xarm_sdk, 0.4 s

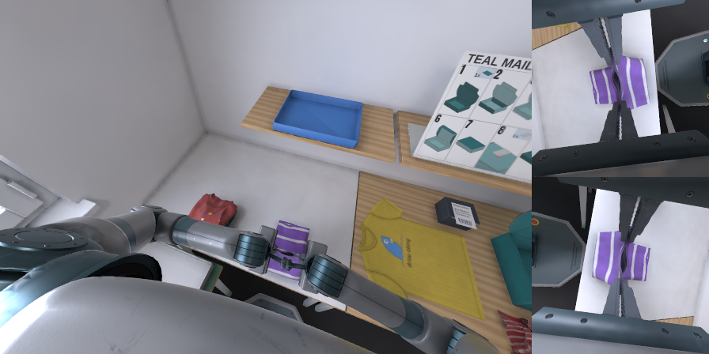R 349 -40 929, 36 14 -92, 93 0 36, 5. L 349 68 929, 36 -13 -93, -93 0 -36, 5. Base. Head 18 52. Camera 125 24 1650, 58 19 -79, 31 -95 0
right.set_servo_cartesian([348.8, -40.4, 929.4, 158.6, -7.5, 93.2])
right.set_gripper_position(34)
left.set_servo_cartesian([349.1, 68.2, 929.1, -158.8, -7.1, -92.9])
left.set_gripper_position(35)
base.move(0.0, 0.0, 0.0)
head.move(18.1, 52.1)

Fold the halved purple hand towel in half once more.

right.set_servo_cartesian([384.4, -39.6, 925.0, 171.6, -8.2, 91.6])
right.set_gripper_position(20)
left.set_servo_cartesian([384.1, 67.9, 925.2, -171.5, -7.8, -90.8])
left.set_gripper_position(26)
base.move(0.1, 0.0, 0.0)
